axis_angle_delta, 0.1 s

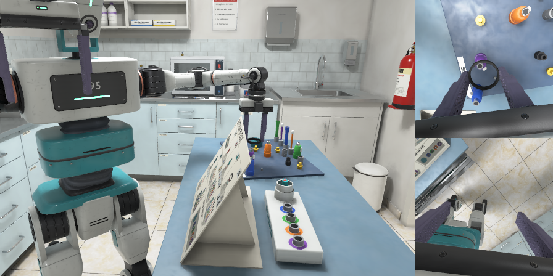R 345 -140 405, 0 0 -100, 0 -100 0, 128. L 208 610 129, -1 0 -100, 53 85 0, 57. Base. Camera 1002 -264 495, -75 59 -30, 62 79 1

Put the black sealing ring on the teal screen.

right position: 0.0 0.0 0.0
left position: 4.7 -2.7 0.3; rotation: -0.35 -0.92 -0.19 0.4; gripper: 4.7
base: 0.0 0.0 0.0
